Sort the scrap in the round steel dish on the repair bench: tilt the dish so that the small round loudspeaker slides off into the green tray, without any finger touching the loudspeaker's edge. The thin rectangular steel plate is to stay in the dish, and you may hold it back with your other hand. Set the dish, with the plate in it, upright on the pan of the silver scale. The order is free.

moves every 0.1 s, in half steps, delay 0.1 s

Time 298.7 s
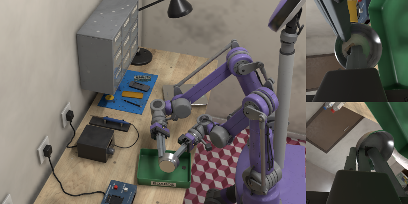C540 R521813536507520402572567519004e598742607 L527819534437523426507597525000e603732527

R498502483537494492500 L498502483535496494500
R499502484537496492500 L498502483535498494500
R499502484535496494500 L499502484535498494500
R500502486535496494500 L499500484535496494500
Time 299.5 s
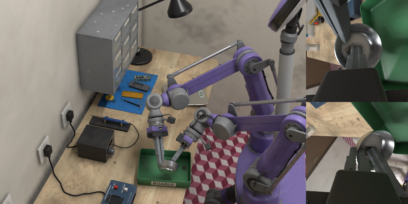C540 R520814528515565426576541551004e604739603 L527820529444563446513571569000e631733504

R500500500537494492500 L501502499537496495500
R500500500537494492500 L500502500534496495500
R499500504537496495500 L500502503534496495500
R500500508537496495500 L501502507534496495500
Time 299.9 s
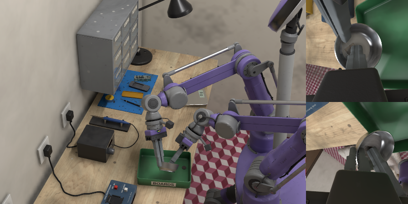C540 R520814527520582445576523561004e602740599 L527819529447577464514549586000e644736503

R501502510535496494500 L503502509535496496500
R500502511537496492500 L503504511537498495500
R500504514538496494500 L501506516535498494500
R500504517537496495500 L501506518534496495500
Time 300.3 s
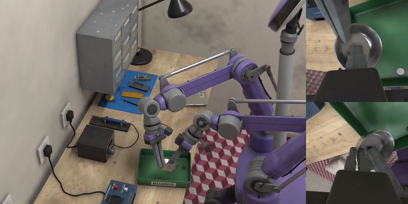C540 R520815528523592469575504567004e598743594 L527819532451586485513524596000e653738508

R501504521537496495500 L502506520535496496500
R501506524537496495500 L502506523535496496500
R501508527537496495500 L502502526535496496500
R501510530537496495500 L505492526535498496500
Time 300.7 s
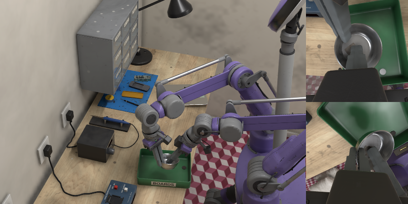C540 R520817532526596495573484566004e593747588 L527820537453588507511498599000e656739515

R499512528533496496500 L515476519531498498500
R501514524528496498500 L525462512528498498500
R504510521521494499500 L535456499523498500500
R507504521511490500500 L541460485517500500500
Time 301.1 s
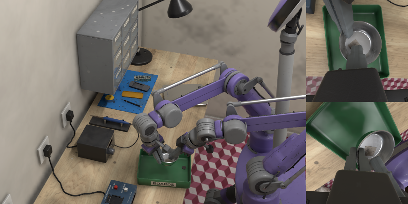C540 R520820538529594519570466562004e590752583 L530815541455585527509474596000e661742522

R511500540504482499500 L550470477514506500500
R517496564501476499500 L557478476513510502500
R522496587500474500500 L557476484509512497500
R525496598500474500500 L550472494506512492500
